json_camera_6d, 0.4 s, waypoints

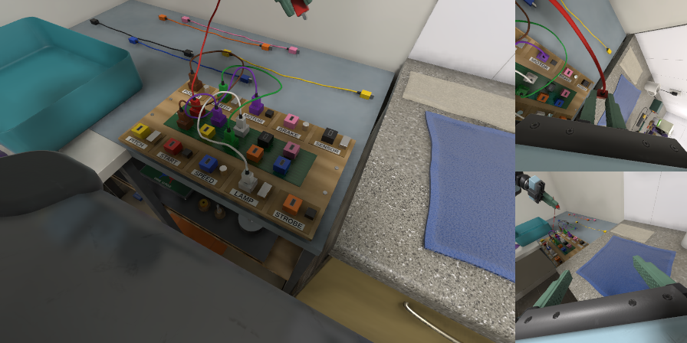R 446 79 138, -34 -47 82, 93 -32 21, 110. L 54 -244 338, 59 35 73, 81 -27 -52, 17. Base. Head 28 55. Camera 1259, 0 -57 -82
{"right": {"position": [0.446, 0.079, 0.138], "rotation": [-0.159, -0.827, -0.539, 0.925, -0.315, 0.211], "gripper": 0.110}, "left": {"position": [0.054, -0.244, 0.338], "rotation": [-0.014, -0.895, 0.445, 0.807, -0.273, -0.523], "gripper": 0.017}, "base": [0.000, 0.000, 0.000], "head": [0.488, 0.961]}

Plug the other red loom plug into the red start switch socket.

{"right": {"position": [0.445, 0.079, 0.137], "rotation": [-0.160, -0.826, -0.540, 0.925, -0.316, 0.210], "gripper": 0.110}, "left": {"position": [0.053, -0.244, 0.337], "rotation": [-0.015, -0.896, 0.445, 0.806, -0.274, -0.524], "gripper": 0.000}, "base": [-0.028, -0.001, 0.162], "head": [0.489, 0.960]}
